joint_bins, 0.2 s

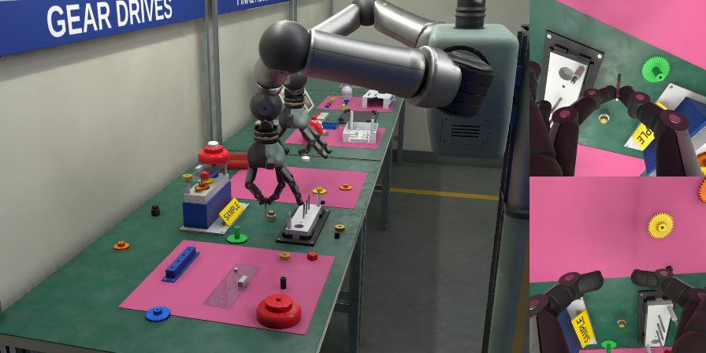R joints 116 41 -127 107 -66 13 -27, 516 -250 122, 0 -1 -100, -100 0 0, 26, tips 0 -23 129, 23 103 129, 0 20 130, -23 100 131. L joints 107 27 -113 107 -70 9 7, 501 116 114, 1 0 -100, 95 31 1, 0, tips 0 10 145, 23 -83 143, 0 -8 146, -23 -83 143. Torso joints 718. Base. Camera 115 1469 642, 26 -91 -32, -96 -27 -1

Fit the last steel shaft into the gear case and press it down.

128 128 128 128 128 128 128 51 128 128 128 128 128 128 128 128 128 128 128 128 126 118 137 145 125 123 156 0 128 128 128 128 128 128 128 128 128 128 128 128 128 128 128 128
